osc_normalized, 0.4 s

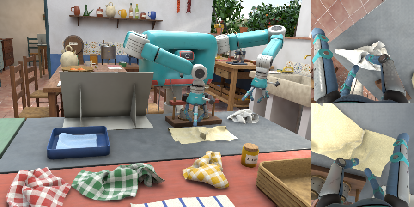R 476 -97 75, 0 0 -100, -43 -90 0, 21, tips 0 -18 122, 92 0 112, 0 16 122, -96 0 109. L 333 345 110, -9 -1 -100, 99 14 -9, 27, tips 0 20 123, 95 0 110, 0 -20 124, -96 0 109. Base. Camera 1489 -644 452, -91 32 -26, 32 95 4

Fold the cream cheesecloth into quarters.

[-0.059, -0.122, 0.012, 0.002, -0.003, -0.386, 0.56, 0.000, 0.000, 0.000, 0.000, 0.000, 0.000, 0.000, 0.000, 0.000, 0.000, 0.000, 0.000, 0.235, -0.309, 0.009, 0.020, -0.065, -0.059, 0.57, 0.000, 0.000, 0.000, 0.000, 0.000, 0.000, 0.000, 0.000, 0.000, 0.000, 0.000, 0.000, 0.000, 0.000, 0.000]
